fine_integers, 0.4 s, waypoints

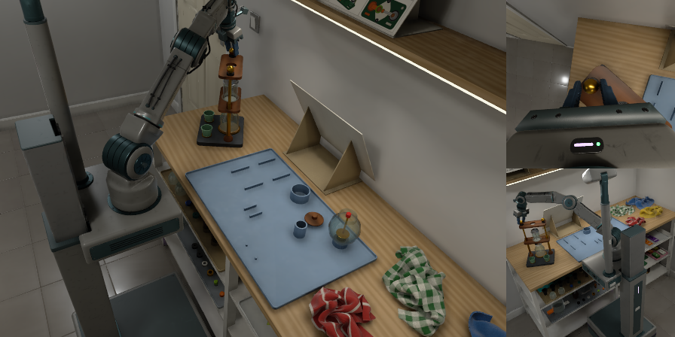R 637 440 354, 29 18 -94, 26 -96 -10, 36. Base. Camera -140 -964 1024, 43 65 -63, 86 -51 7
63650,43980,35383,-29379,-3570,-4782,3563,0,0,0

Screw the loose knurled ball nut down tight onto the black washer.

63656,43953,35359,-28968,-7920,-5037,3563,9,2,-5
